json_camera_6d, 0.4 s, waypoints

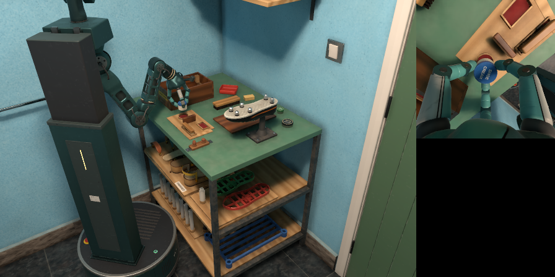R -131 -176 1798, 25 85 46, -68 49 -55, 39, tips 0 -28 152, 24 14 151, -24 14 152. Base. Camera 913, -5 -84 -55
{"arm": {"position": [-0.131, -0.176, 1.798], "rotation": [0.693, 0.179, -0.698, -0.677, 0.494, -0.546], "gripper": 0.039, "thumb": [0.000, -0.028, 0.152], "index": [0.024, 0.014, 0.151], "middle": [-0.024, 0.014, 0.152]}, "base": [0.000, 0.000, 0.000]}

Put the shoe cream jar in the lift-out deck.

{"arm": {"position": [-0.129, -0.146, 1.815], "rotation": [0.691, 0.196, -0.696, -0.682, 0.499, -0.535], "gripper": 0.025, "thumb": [0.000, -0.019, 0.148], "index": [0.015, 0.006, 0.147], "middle": [-0.012, 0.004, 0.147]}, "base": [0.000, 0.000, 0.000]}
